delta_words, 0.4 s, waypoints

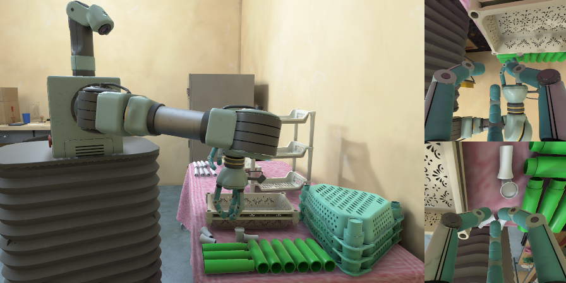R 53 374 852, -8 100 -1, -39 -4 -92, 12, tips 0 -15 146, 12 6 146, -12 7 146. L 31 278 1066, -17 71 -69, 90 40 19, 35, tips 0 26 147, 22 -13 146, -22 -13 146. Base. Camera 459, 0 17 98, 100 -1 0

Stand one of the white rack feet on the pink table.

R right 29 down 2 near 18 tipaway 1 ccw 13 tipright 4 open 25t500489500i511507501m489506501 L right 0 tipaway 0 open 1t500501500i501500500m499500500 B500500500
